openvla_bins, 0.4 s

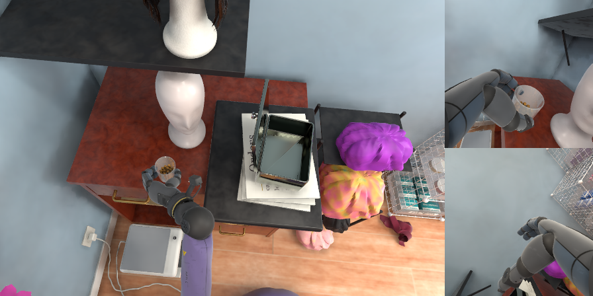R 475 61 520, -64 -70 32, 76 -51 40, 83, tips 17 -11 104, 26 92 107, 7 92 107. L -157 67 742, -4 -46 89, 100 1 5, 43, tips 16 -8 106, 26 -67 106, 7 -67 106. Camera 1601, 3 -45 -89

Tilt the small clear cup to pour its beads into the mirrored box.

128 128 128 128 128 128 255 128 128 128 128 128 128 128 128 128 197 145 116 130 130 136 87 128 128 128 128 128 128 128 128 128
